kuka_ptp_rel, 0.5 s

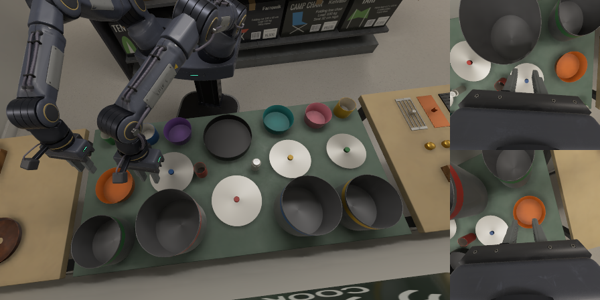R joints -12 58 -6 46 -18 65 12, 701 -137 235, 26 1 -97, 2 -100 0, 30. L joints -17 62 -1 42 -24 68 23, 698 71 237, 26 1 -97, 2 -100 0, 30. Torso joints 545. Base. Camera 824 346 831, -39 -11 -92, -17 98 -4

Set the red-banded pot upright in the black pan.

R: PTP_REL {A1 0.05, A2 0.72, A3 0.04, A4 -1.12, A5 0.05, A6 0.54, A7 -0.12}
L: PTP_REL {A1 0.30, A2 0.78, A3 0.10, A4 -1.27, A5 0.12, A6 0.47, A7 -0.46}
SET_base({forward 44.7, left 14.9, turn_left 4.21})
